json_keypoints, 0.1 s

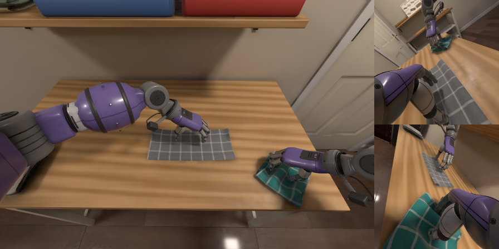R 351 -315 818, 0 0 -100, 64 77 0, 40, tips 15 19 124, 21 74 125, 4 74 125, -12 69 122. L 468 -12 843, 0 0 -100, 1 100 0, 80, tips 15 1 124, 21 -94 125, 4 -94 126, -12 -94 122. Base. Head 0 52. Camera 158 0 1317, 62 0 -78, 0 -100 0
{"right": {"points": [350.5, -314.7, 937.8, 331.7, -337.7, 817.7, 370.3, -291.4, 817.9], "thumb": [14.6, 18.8, 124.2], "index": [20.7, 74.1, 125.5], "middle": [4.3, 74.1, 124.8], "ring": [-12.3, 68.7, 121.9]}, "left": {"points": [468.1, -11.7, 962.9, 468.4, 37.7, 842.7, 467.9, -62.1, 843.1], "thumb": [14.8, 0.7, 124.4], "index": [20.9, -93.8, 125.2], "middle": [4.4, -94.3, 125.5], "ring": [-12.2, -94.3, 121.6]}, "base": [0.0, 0.0, 0.000], "head": [0.001, 0.899]}

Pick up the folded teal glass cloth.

{"right": {"points": [338.5, -308.8, 936.8, 322.0, -333.5, 816.7, 356.0, -283.6, 816.9], "thumb": [15.7, 19.4, 123.9], "index": [20.8, 73.6, 125.5], "middle": [4.3, 74.8, 124.9]}, "left": {"points": [468.1, -11.8, 962.9, 468.3, 37.7, 842.7, 467.8, -62.2, 843.1], "thumb": [14.9, 1.1, 124.3], "index": [20.9, -94.0, 125.1], "middle": [4.4, -94.5, 125.5], "ring": [-12.2, -94.5, 121.6]}, "base": [0.0, 0.1, 0.000]}
